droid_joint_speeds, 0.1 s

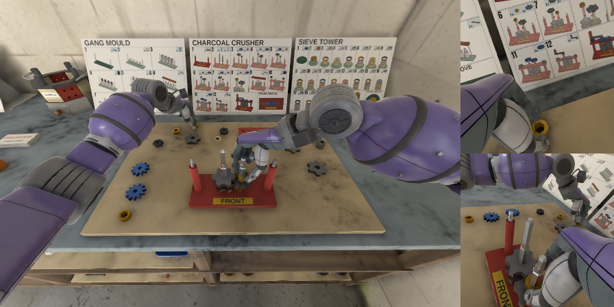R joints 97 50 -65 122 82 -62 29, 432 -31 93, -25 25 -94, 70 71 0, 12, tips 15 28 124, 15 65 125, 7 44 66, -10 42 59. L joints 91 22 -39 60 46 -63 29, 728 142 30, 2 -34 -94, -100 -6 0, 10, tips 15 -29 124, 15 -65 125, 7 -44 71, -10 -40 63. Torso joints 364. Base. Head 0 45. Camera 187 0 406, 71 0 -71, 0 -100 0

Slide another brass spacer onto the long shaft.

[-0.03, 0.00, -0.02, -0.01, -0.03, 0.03, -0.01, 1.00, 0.000, 0.000, 0.000, 0.000, 0.000, 0.000, 0.000, 0.000, 0.000, 0.000, 0.000, 0.000, 0.09, 0.02, 0.02, 0.07, 0.01, -0.15, 0.04, 1.00, 0.000, 0.000, 0.000, 0.000, 0.000, 0.000, 0.000, 0.000, 0.000, 0.000, 0.000, 0.000, 0.000, 0.000, 0.000, 0.00, 0.00, 0.00]
